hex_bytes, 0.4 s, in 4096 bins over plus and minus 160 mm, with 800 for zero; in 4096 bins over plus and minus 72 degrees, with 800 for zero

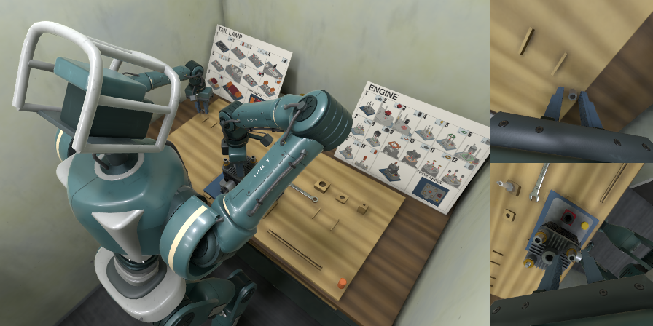R -64 736 597, -1 100 1, 4 1 -100, 35. L -252 916 1085, 0 100 0, -94 0 33, 28. Base. Camera 947, -5 77 64, 100 7 0

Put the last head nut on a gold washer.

9B19E977D800800800AF8800800800800800800BFF800800800
